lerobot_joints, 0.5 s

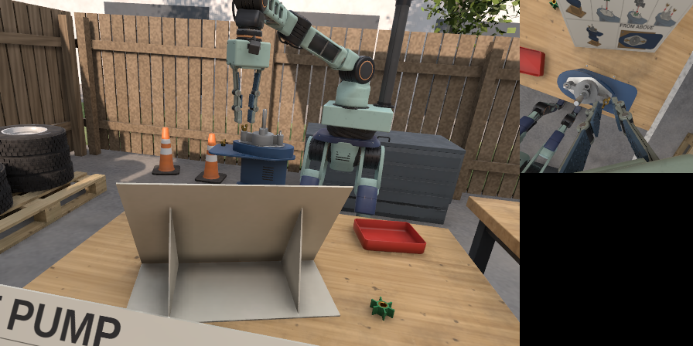R joints 44 69 74 46 -64 93 135, 646 -248 335, 0 0 -100, 70 -72 0, 25. Torso joints 387. Base. Camera 1473 43 479, -91 -26 -33, -30 95 7
{"j1.pos": 44.1, "j2.pos": 69.4, "j3.pos": 73.9, "j4.pos": 45.8, "j5.pos": -64.4, "j6.pos": 93.3, "j7.pos": 135.2, "grip.pos": 18, "t1.pos": 387.3, "forward.pos": 0.0, "left.pos": 0.0, "turn_left.pos": 0.0}

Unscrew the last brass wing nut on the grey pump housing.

{"j1.pos": 43.5, "j2.pos": 68.5, "j3.pos": 70.7, "j4.pos": 45.6, "j5.pos": -61.5, "j6.pos": 92.3, "j7.pos": 169.7, "grip.pos": 18, "t1.pos": 387.6, "forward.pos": 0.0, "left.pos": 0.0, "turn_left.pos": 0.0}
